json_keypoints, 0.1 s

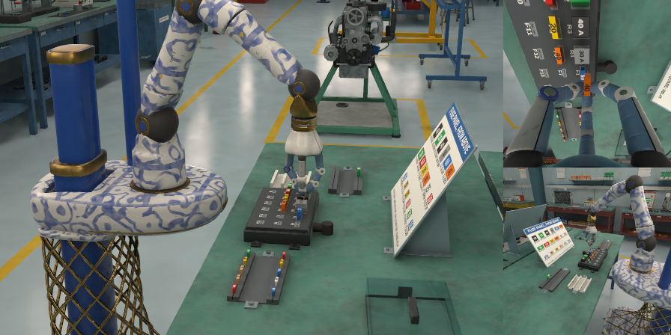R 457 -114 117, 1 1 -100, 87 -49 0, 6, tips 0 -11 146, 10 6 145, -9 5 145. Base. Camera 630 -1707 705, -18 93 -32, 98 18 -1
{"arm": {"points": [455.9, -114.5, 236.6, 445.8, -107.3, 116.5, 468.1, -119.9, 116.6], "thumb": [0.0, -11.1, 145.6], "index": [9.6, 5.9, 145.0], "middle": [-8.8, 5.0, 145.1]}, "base": [0.0, 0.0, 0.000]}

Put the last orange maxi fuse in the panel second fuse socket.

{"arm": {"points": [449.4, -151.5, 225.3, 441.5, -146.4, 105.3, 458.9, -156.2, 105.4], "thumb": [0.0, -0.2, 139.7], "index": [-3.2, -3.0, 136.3], "middle": [3.0, -2.0, 138.1]}, "base": [0.1, -0.1, 0.000]}
